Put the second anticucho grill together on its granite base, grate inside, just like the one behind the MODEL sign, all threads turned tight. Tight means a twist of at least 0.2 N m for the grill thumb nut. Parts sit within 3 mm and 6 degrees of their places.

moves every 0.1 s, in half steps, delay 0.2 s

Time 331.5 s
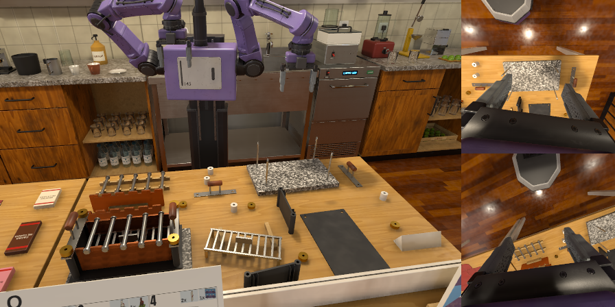C530 R447570536500600500600500496094e372528572 L558586510500600500600500496094e507518576

hold
R500494500 L500494500
R500480500e500482500 L500480500e500482500
R500462500e500464500 L500462500e500464500
R500448502e500450500 L500448500e500450500
R500446502e500448500 L500446502e500448500
R500452500e500450500 L500452500e500450500
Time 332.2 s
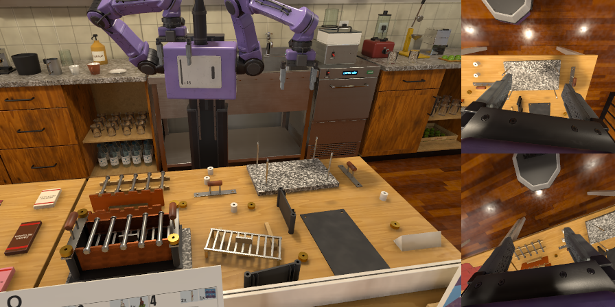C530 R447566536500600500600500496094e372523572 L558582510500600500600500496094e507513576

R500468500e498462500 L500468500e499460498
hold
hold
hold
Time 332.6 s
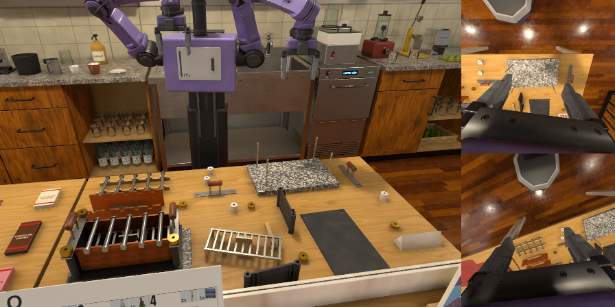C530 R447558536500600500600500496094e372517572 L558574510500600500600500496094e507507576

hold
R500498500
hold
L492504498502506500460
L479516495504514499460
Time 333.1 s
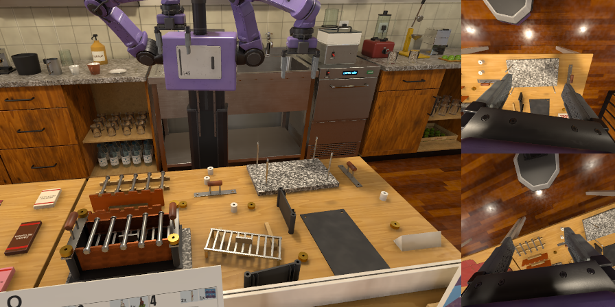C530 R447558536500600500600500496094e372516572 L558574510500600500600500496094e507506576

L455536490506530499460e494502501
L427558485511550496481e505498503
L406576480515566495500e522492503
L393586475518574494500e532494493
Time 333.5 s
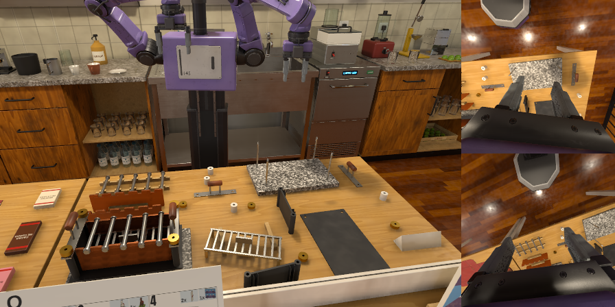C530 R447558536500600500600500496094e372516572 L553578509500600503599500484042e506507575

L388590472516578492500e529502480
L386590471514580491500e520512468
L388590472513580489500e510520457
L388590470511580486500e500528449
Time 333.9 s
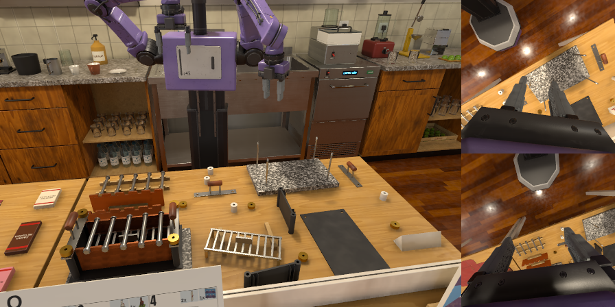C530 R447558536500600500600500496094e372516572 L532596504510599512578500437042e511507572

L388590470509580486500e489538442
L386592467508580483500e488546436
L387592465506580483500e484554435
L387592463504580482500e476562435
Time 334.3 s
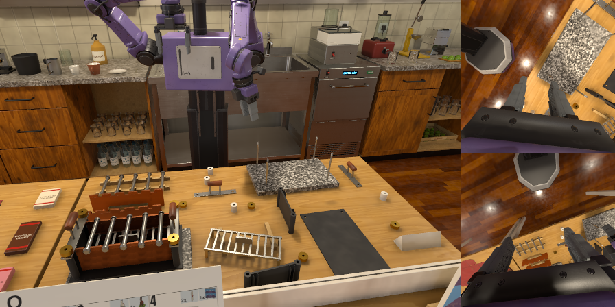C530 R447558536500600500600500496094e372516572 L515610499523597511544500410042e511511565

L389592464502580482500e474570434
L389592464498578483500e479580433
L401590467495570485500e485582439
L420586471494556488500e481580450
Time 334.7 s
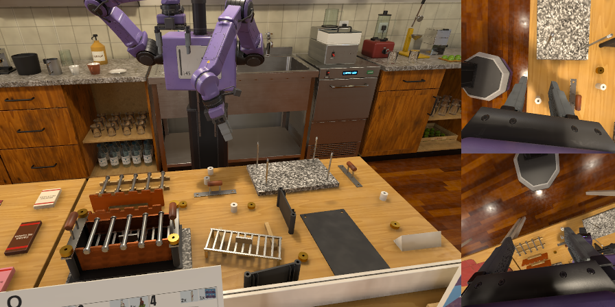C530 R447558536500600500600500496094e372516572 L495626493537593499496501400042e507522553

L447574481496538493500e483564465
L474554490497520497500e493546476
L491532496e501526486
L500514498498502500500
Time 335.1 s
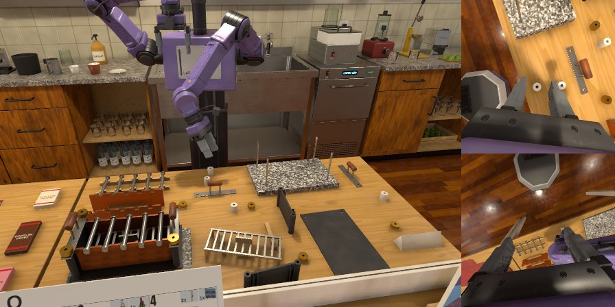C530 R447558536500600500600500496094e372516572 L481640489541590485464501407042e504536544

hold
hold
hold
L502510500
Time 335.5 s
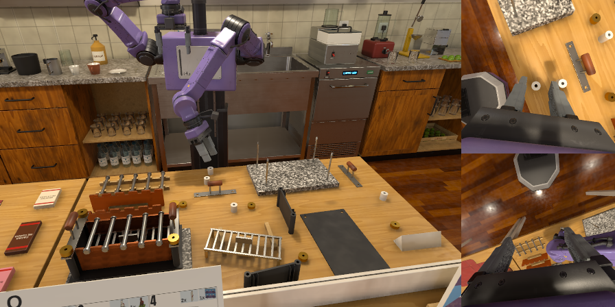C530 R447558536500600500600500496094e372516572 L480643488541590483462500407042e504539542

L502524500
L500546500e504534482
L500562500e505548477
L500566500e503552478
L500560502
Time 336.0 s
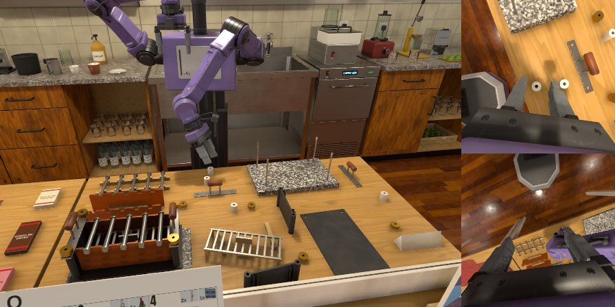C530 R447558536500600500600500496094e372516572 L480647488541590483462500407042e503542541

L500544502
L500526502
L500512500
hold
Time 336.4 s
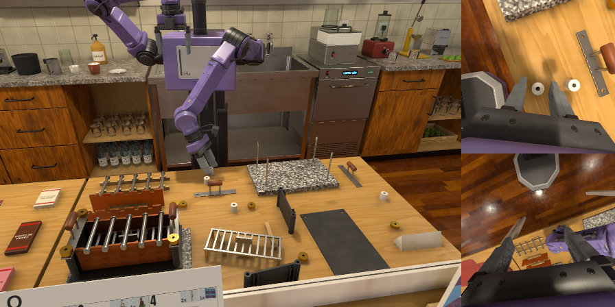C530 R447558536500600500600500496094e372516572 L480658488541590484463500407042e503551537

hold
hold
L500500500500500500460
L500498500500500500460
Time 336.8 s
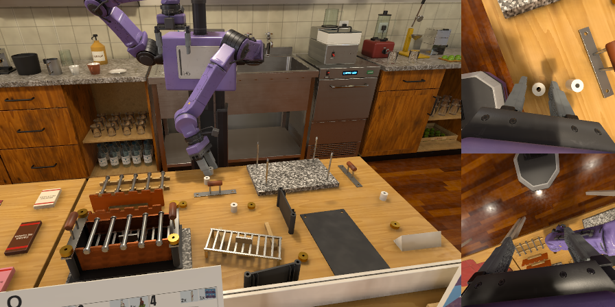C530 R447558536500600500600500496094e372516572 L480659488541590484463500407042e503551537

L500500500500500500475
hold
hold
hold
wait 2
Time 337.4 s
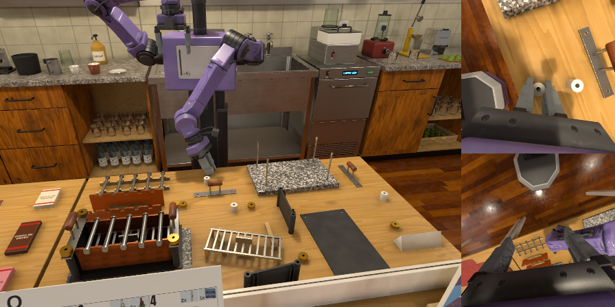C530 R447558536500600500600500496094e372516572 L480659488541590484463500407020e503551537

R504508493502510500460 L504486501
R508520485504522499460 L510468502500498502500
R515540471506542499469 L525440506501496504500
R524556460509558498500 L542420512504492507500
R528568451509572496500 L562402517506488512500
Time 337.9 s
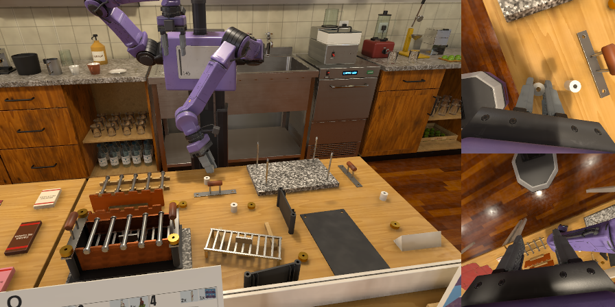C530 R448560534501600501599500487043e373516571 L481656489540590483463499407020e503549538

R531574446510578494500 L575396520507486514500e600410528
R532576444510580494500 L583392523507486516500e613414537
R534576444510582492500 L587394524507484516500e615424545
R532576442509582490500 L593398526507484516500e616436556
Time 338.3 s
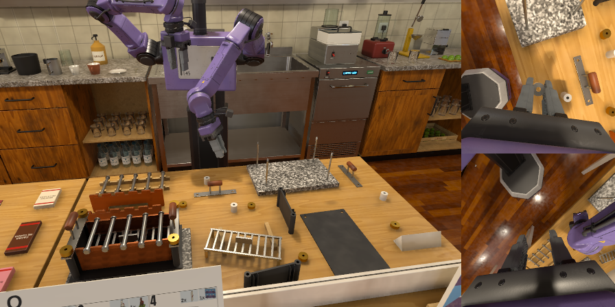C530 R453574524505600507581500442043e377521562 L494637492533594489470499405020e521530543

R532574442507582489500 L598406527507482516500e619448563
R533574440505582489500 L606418529506480518500
R533576440503582488500 L612432530506480520500
R535576438501582486500 L622448533505478524500
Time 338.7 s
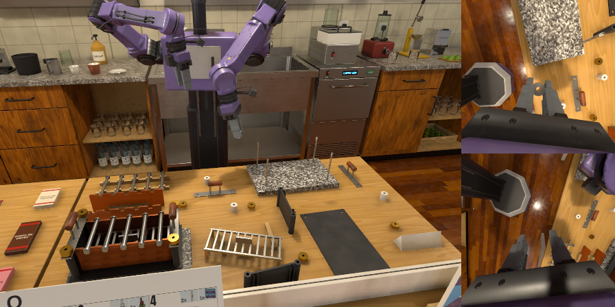C530 R459587514514599508543501410043e380528554 L511620496524597494480499402020e542520554

R533576438499582485500 L626462534505478524500
R532574435499582487500 L626478532505478524500e621524580
R532574435497582487500 L618490530503478521500e608536575
R530574433495582486500e527524480 L595498524502482517500e582536560
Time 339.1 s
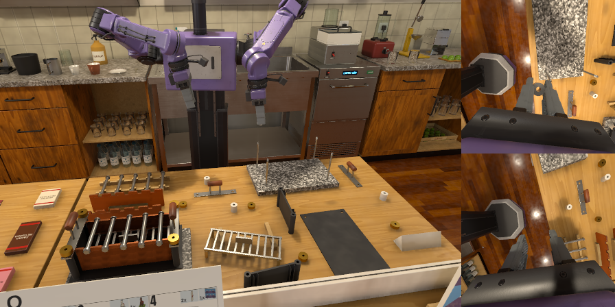C530 R464599504523597500500500400043e382534550 L530612501511599498492499400020e559519565

R530576433493582486500 L568500518501488513500e554526543
R526574434491582488500 L537500511503494507500
R526574434490582489500
R524574434490580489500
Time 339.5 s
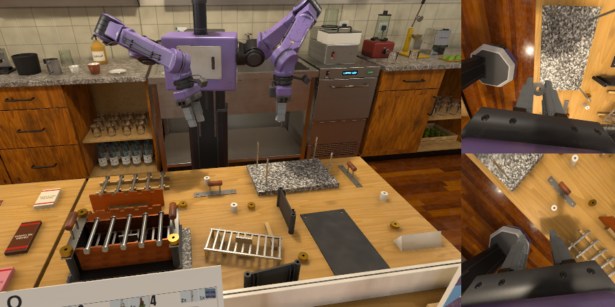C530 R470614491526595484446500416043e388539545 L546611505500600499502499400020e576525577

R524574432488580491500
R524574434487580493500
R523574438487578495500
R518574449487566495500
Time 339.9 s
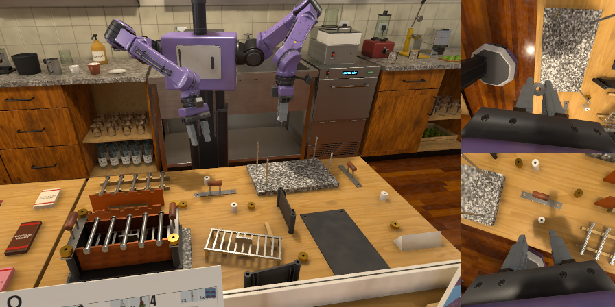C530 R474628479518593467412500452043e401544541 L546611505500600500502500400020e576525577

R513572460488550497500
R508558475492532498500
R503540488
hold
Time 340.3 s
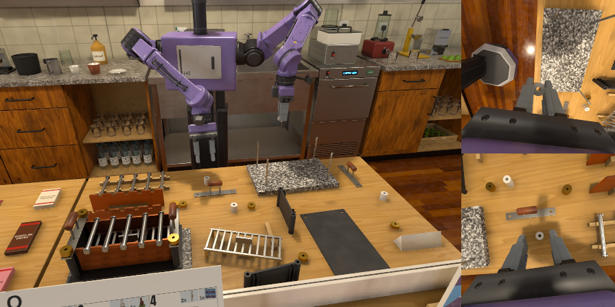C530 R477641471507590458401500484043e414552539 L547612505500600500502500400020e576525577

R498508500
hold
R500500500
hold
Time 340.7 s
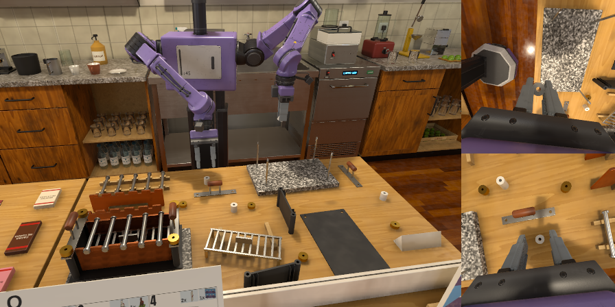C530 R477643471507590457401500486043e415554539 L547611505500600500502500400020e576525577

R500500500 L500500500
R500510500
R500524500
R500546500
R500562500500502502500
R502568500e523540499
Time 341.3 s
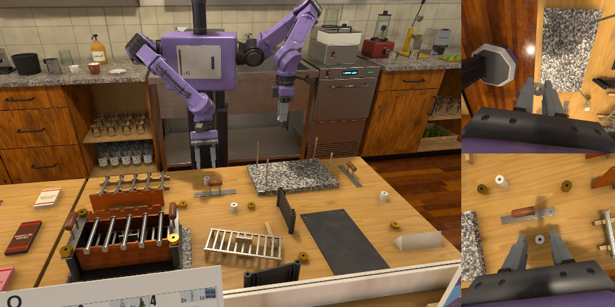C530 R477646471506590457401500486043e415556539 L547611505500600500502500400020e576525577

R501562502
R501544502
R500526502
hold
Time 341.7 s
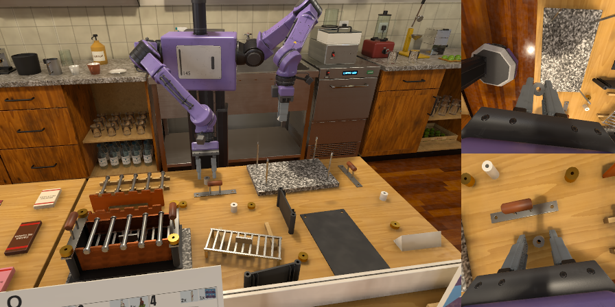C530 R478656471505590457401499487043e418562538 L547612505500600500502500400020e576525577

hold
hold
R500500500500500500460
R500500500500500500460
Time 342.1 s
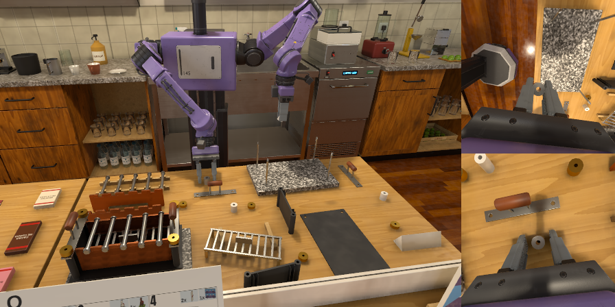C530 R477659471505590457401499487043e419564538 L547612505500600500502500400020e576525577

R498500500500500500469
hold
hold
R500500500
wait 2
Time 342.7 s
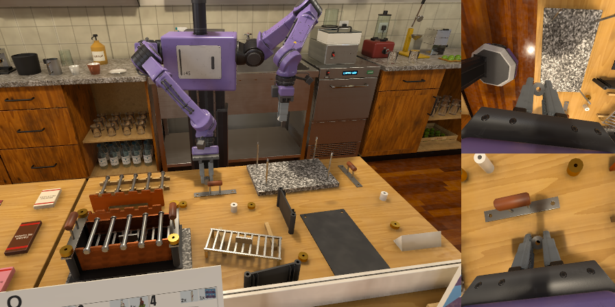C530 R477660471505590456401499487021e419564538 L547612505500600500502500400020e576525577

R497488503
R490472508500502500500 L498500501
R469446517504510499500 L485502505499498498500
R447428533506516499500 L467504509499496494500
R424416546510524500500 L435506514501492488500
R409414557512528501500 L407510519500488484500
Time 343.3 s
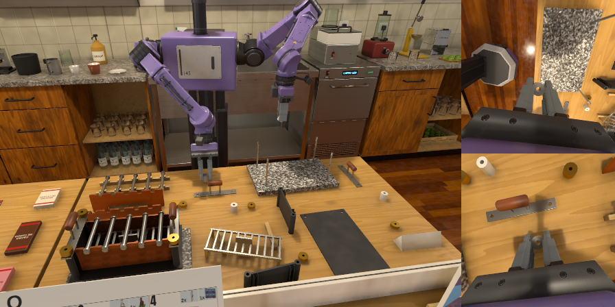C530 R475654473504590457401500490021e414556539 L545612506501600500503500400020e574524577

R399414563514532501500e425404532 L385514525501486480500e402454452
R396414566515534499500e421410539 L379516527501486480500
R398414567516534500500e419418547 L376516529503486480500
R400416567516534500500 L376516529503484480500
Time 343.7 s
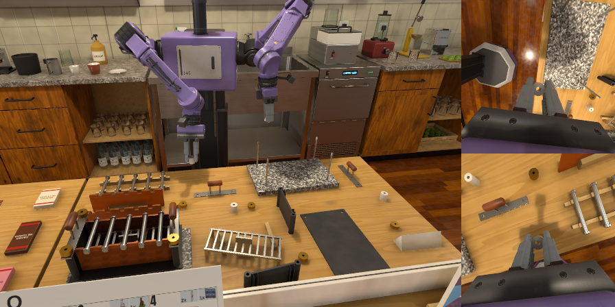C530 R461640481499592462400500504021e404543542 L532614508510600501509500400020e563517571

R398420569515534499500 L374516530505484479500
R393424570515534497500 L374516530505484479500
R389432573515536495500 L372516530505486479500
R386442574515538495500 L374516530505486481500
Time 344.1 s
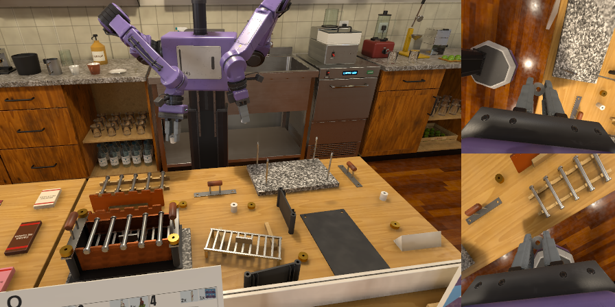C530 R441624494492595471404500527021e385527554 L507617514525597505520500402020e533512561

R385454578515538495500 L376516529505486481500
R383466579516540493500 L386514529504486482500e391538483
R380478581516540493500e407498591 L408512524505490487500
R378488580516540492500e409508598 L437508516504492491500e452530485
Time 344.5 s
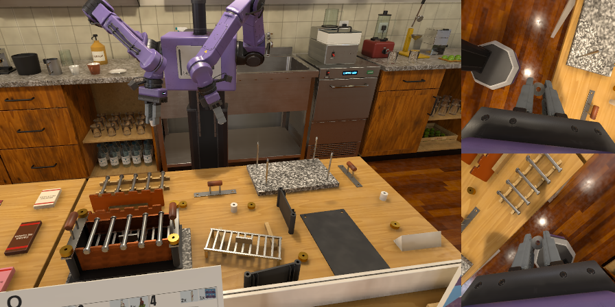C530 R423614505491597480411501545021e371523564 L488619519535593510527500404020e515515558

R378494582516540492500 L467504509e478518489
R385498580514540491500e407544606
R401500571512536493500e412566594 L498500501
R418500559510530494500e422584580
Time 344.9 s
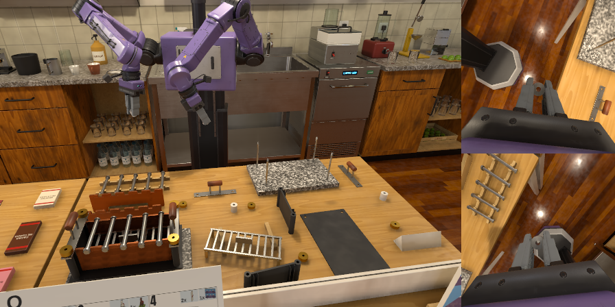C530 R402611519493599490424501565021e354524582 L474621522541590514533500406020e504521555

R429502549510524494500e421624566
R439502539507520496500e427660551
R449502533507518496500e441670540
R465502525e470624522
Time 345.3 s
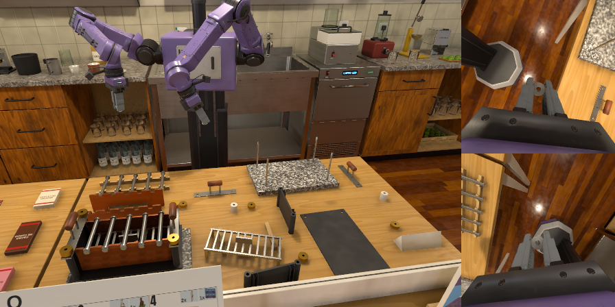C530 R385611531498600497439501579021e334547601 L474621522541590514533500406020e504521555

R482502514504508501500
hold
hold
R500500500500500500500
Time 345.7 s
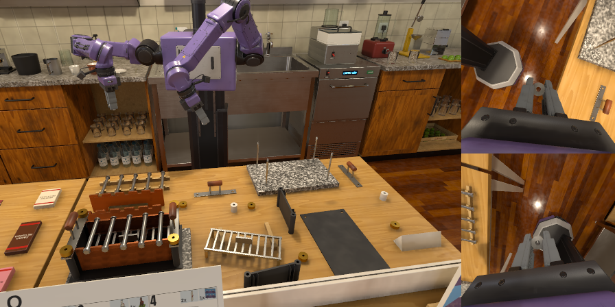C530 R379611535500600499445500583021e331563603 L474621522541590514533500406020e504521555

L500500500
hold
hold
B502500503
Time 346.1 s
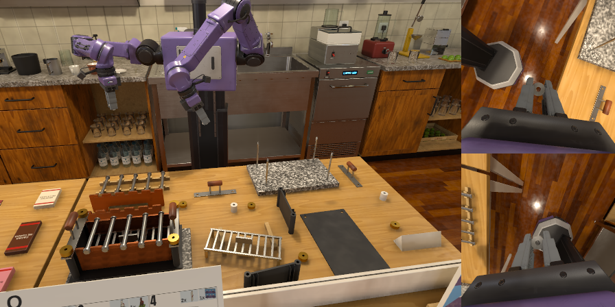C530 R379612535500600500445500584021e331563604 L474621522541590514533500406020e504521555

B507500511
B513500522
B519501533
L503502495 B525501543
